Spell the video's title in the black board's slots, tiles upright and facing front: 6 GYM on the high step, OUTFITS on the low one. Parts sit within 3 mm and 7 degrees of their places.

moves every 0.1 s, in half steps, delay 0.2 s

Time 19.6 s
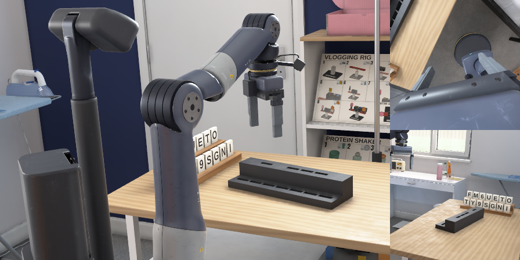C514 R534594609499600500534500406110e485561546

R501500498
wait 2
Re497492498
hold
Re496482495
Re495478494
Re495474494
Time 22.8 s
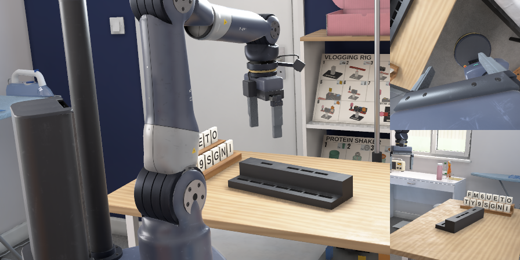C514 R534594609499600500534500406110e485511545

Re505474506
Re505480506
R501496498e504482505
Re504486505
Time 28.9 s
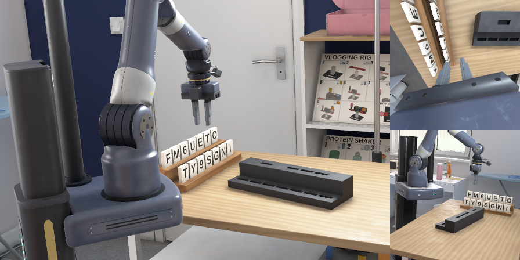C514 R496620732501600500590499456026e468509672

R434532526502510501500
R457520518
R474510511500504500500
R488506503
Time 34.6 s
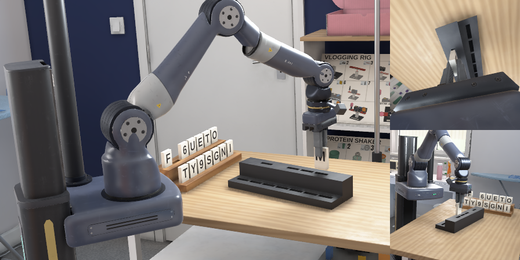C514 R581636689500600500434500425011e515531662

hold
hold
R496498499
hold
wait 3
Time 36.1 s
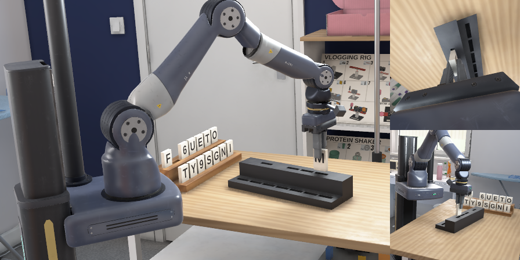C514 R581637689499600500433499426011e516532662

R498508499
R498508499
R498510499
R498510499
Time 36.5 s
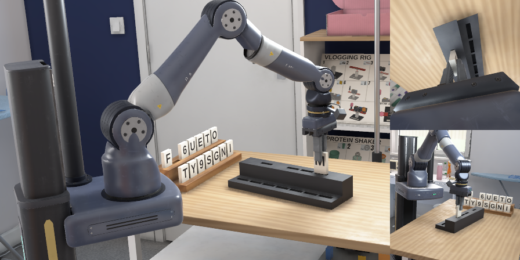C514 R581639689500600500433499426011e517533662

R498508499
R498508499
R497506498
R497502498502500501500
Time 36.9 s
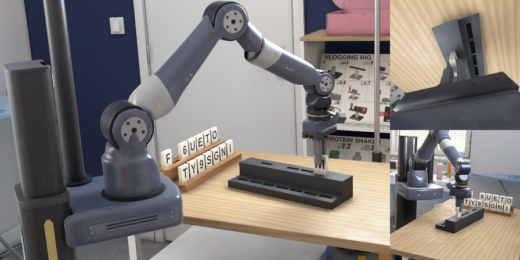C514 R581642689500600500433499426011e518534663

hold
hold
hold
R498498499500500500515
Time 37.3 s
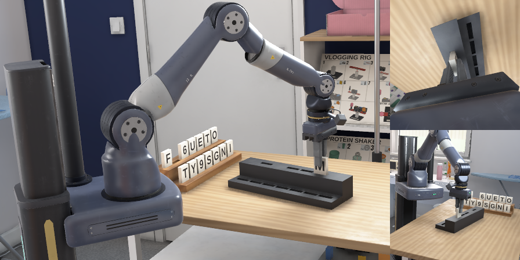C514 R581643689499600500433500426011e518534663

hold
hold
hold
hold
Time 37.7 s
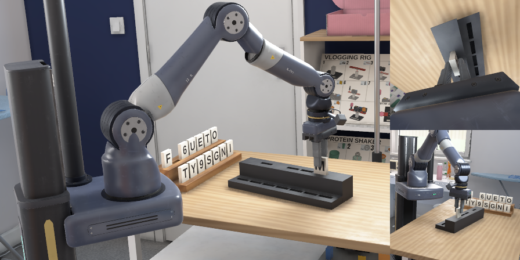C514 R581643689499600500433499426024e518534663

hold
R498486499
R498470499
R494452501500498500500
R486446505500494500500
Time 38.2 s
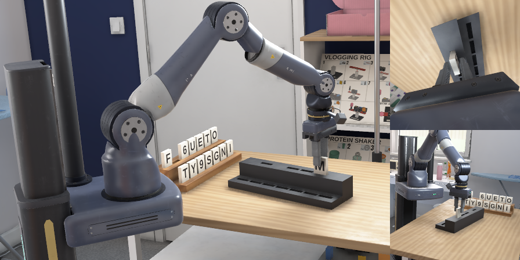C514 R581641689499600500433499426026e518534663

R465460514500482500500
R439480525500468500500
R413494540500454500500
R397498548500446500500
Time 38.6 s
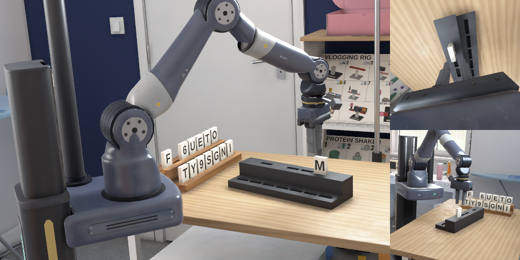C514 R575632691499600500441500420026e513528662

R386498553500440500500
R386498550500440500500
R385498551502440501500
R384498553502438501500
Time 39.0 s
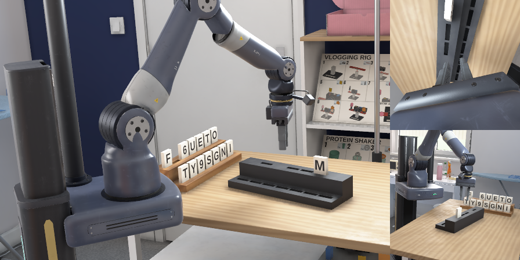C514 R553632702500600500478499403026e501520666

R387498551500440503500
R386498553499440502500
R386498553500440500500
R385500551502440501500
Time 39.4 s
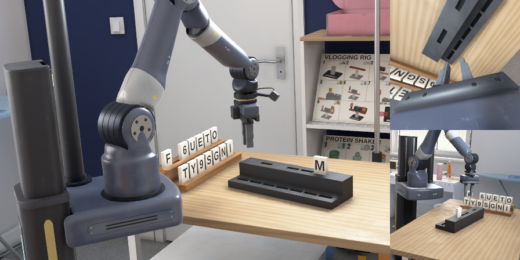C514 R528632714499600499523500403026e488515670

R389498549500440503500
R390498551500440503500
R401500546502448501500
R418500536502458501500
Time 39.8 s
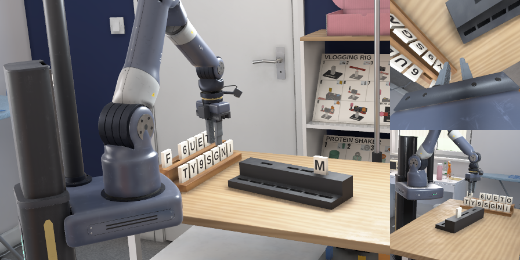C514 R504632725500600499564499423026e476512675

R445506524502472501500
R466512515502482501500
R485510506
R497504500
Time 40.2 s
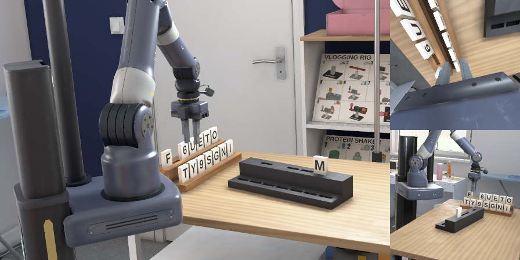C514 R488633732500600500583500444026e469512678

hold
hold
hold
hold
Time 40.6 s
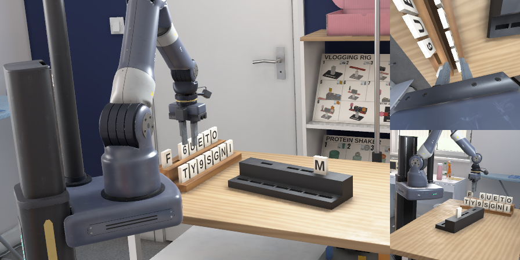C514 R487634733499600500584500446026e468513680

hold
R501500498
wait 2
R501498498
hold
R501500498
R500510497
R500524497500498500500
R500544497
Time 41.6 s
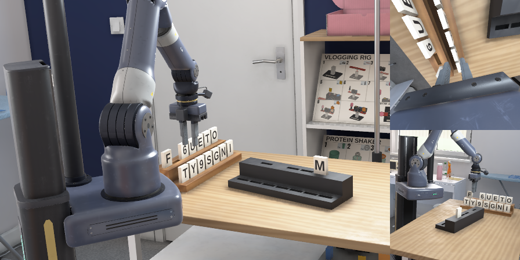C514 R488634733499600500584500446026e469513680

R500562497
R500566497
R500558497
R500540497
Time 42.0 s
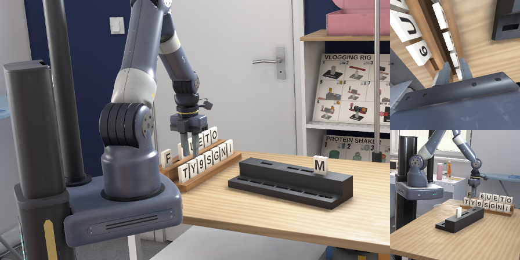C514 R488645733499600499584500446026e471517686

R500524497500500500474
R500510500
R500504500
hold
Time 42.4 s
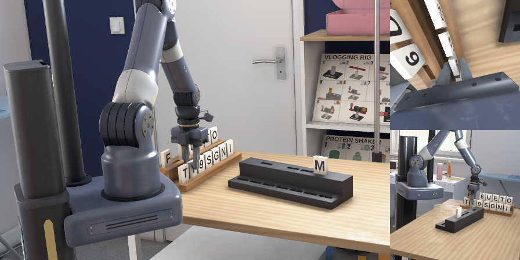C514 R488653733499600499584500446021e473522692

hold
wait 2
R500486497
R500468497
R500440497
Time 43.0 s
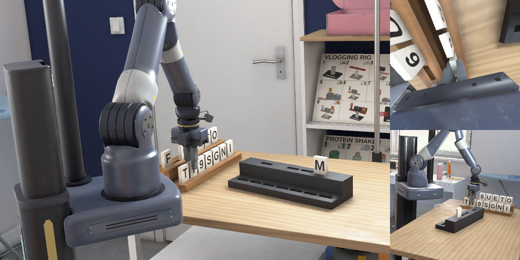C514 R488653733499600499584500446011e473523692

R502420497
R509416494500506500500
R520430490500512500500
R545454479500526500500
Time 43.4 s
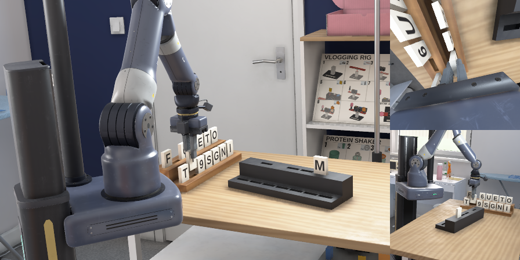C514 R488642733499600500584500446011e470516685

R571478468500542500500
R594494457500554500500
R607498453498562499500
R614500450498566499500
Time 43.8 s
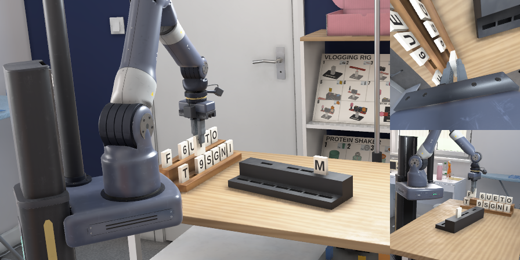C514 R497631729499600500572501431011e472512676

R615500449498568499500
R616500447501570498500
R615498449501568498500
R615498449498568499500
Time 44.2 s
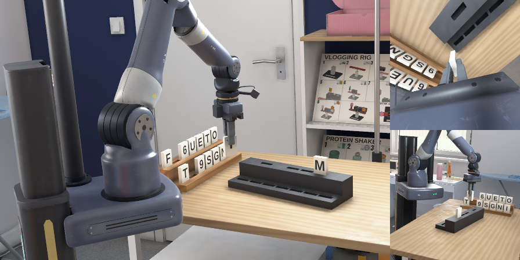C514 R521631718498600499531500405011e483514673

R616500447498568499500
R613500449500566497500
R611500451500566497500
R597508457500558497500
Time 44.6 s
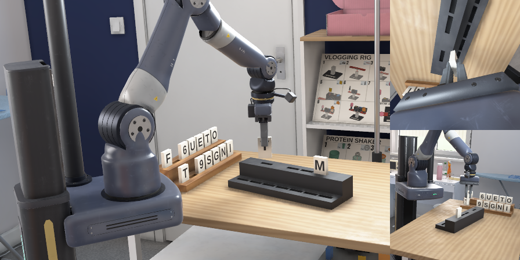C514 R546631708498600500480500402011e496518669

R579516464500548500500
R555518473500534500500
R532518484500520497500
R513512492500508497500
